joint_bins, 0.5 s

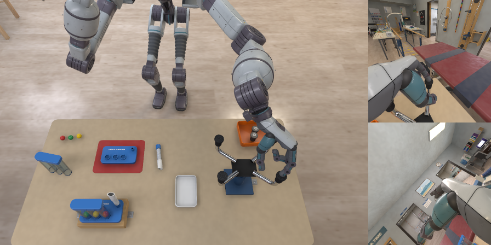R joints 94 17 -14 130 3 -76 106, 733 -132 598, 75 64 18, 59 -76 27, 119, tips 21 -14 152, 30 130 154, 6 130 155. L joints 118 37 -53 51 24 -78 95, 1070 553 244, 54 -5 -84, -16 -99 -5, 26, tips 22 -26 153, 25 -90 154, 9 -55 93. Torso joints 282. Base. Camera 1459 323 1019, -56 -8 -82, -13 99 -1

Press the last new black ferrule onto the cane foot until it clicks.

129 129 129 130 129 126 128 255 128 128 128 128 128 128 128 128 128 137 127 131 127 127 121 121 53 128 128 128 125 130 128 128 128 128 128 128 128 128
